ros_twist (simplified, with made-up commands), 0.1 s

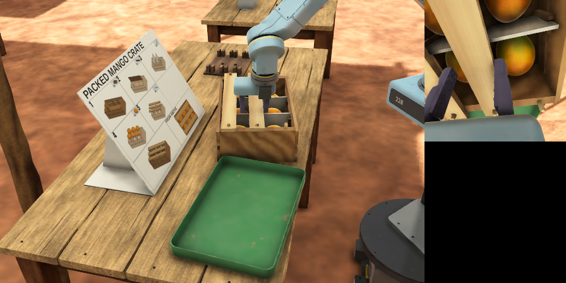R 617 -70 115, -6 -15 -99, -92 40 0, 50. Camera 1093 902 708, -27 -80 -54, -94 35 -4

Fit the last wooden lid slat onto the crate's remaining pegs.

twist: {linear: {x: -0.034, y: -0.051, z: 0.101}, angular: {x: 0.00, y: 0.00, z: 0.00}}
gripper: {position: 0.050}
